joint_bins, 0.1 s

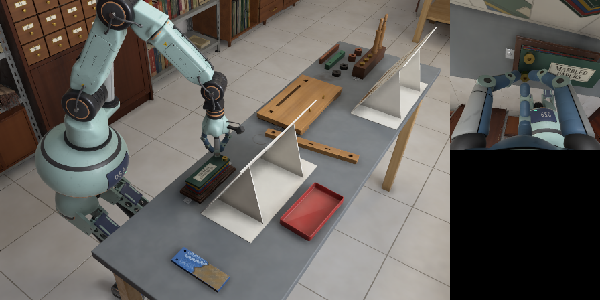R joints -9 13 114 -2 41 137, 403 67 83, 1 0 -100, -59 -81 -1, 17, tips 0 -17 146, 14 8 146, -14 8 146. Torso joints 195. Base. Camera 812 -952 1004, -27 72 -64, 94 34 -1

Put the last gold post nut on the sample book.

128 128 128 128 128 83 38 128 128 128 128 128 128 128 128 128 128 128 128 128
